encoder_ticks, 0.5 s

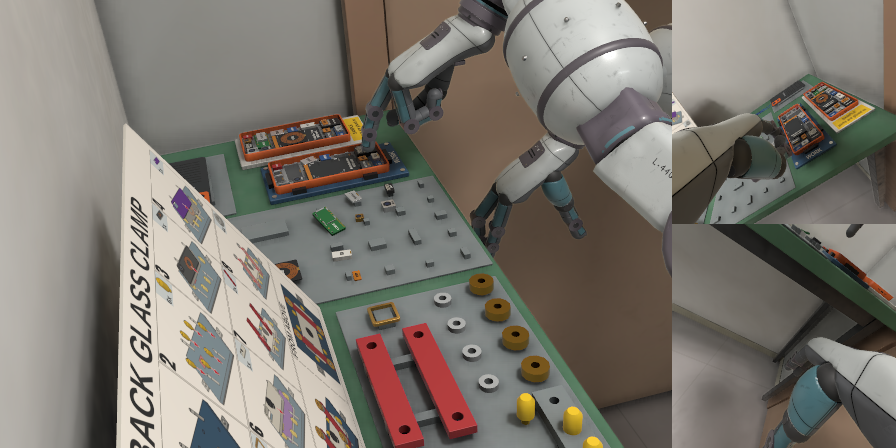R joints -16 13 -15 121 -6 -62 20, 351 -147 677, -9 -2 -100, 100 3 -9, 119, tips 21 -14 152, 30 130 154, 6 130 154. L joints 40 16 -61 119 -3 -108 71, 512 -72 909, 1 0 -100, -98 -21 -1, 0, tips 45 -96 117, 40 -136 150, 7 -50 80. Torso joints 553. Base. Camera 585 902 1407, 6 -84 -54, -99 1 -11
1865,2196,1880,3423,1976,1344,2270,119,21,-14,152,30,130,154,6,130,154,2502,2232,1351,3407,2019,821,2860,0,45,-96,117,40,-136,150,7,-50,80,553,0,0,2048

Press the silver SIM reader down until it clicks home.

1865,2196,1880,3423,1975,1344,2270,119,21,-14,152,30,130,154,6,130,155,2502,2232,1337,3373,2024,874,2837,0,45,-96,117,40,-136,150,7,-50,80,553,0,0,2048
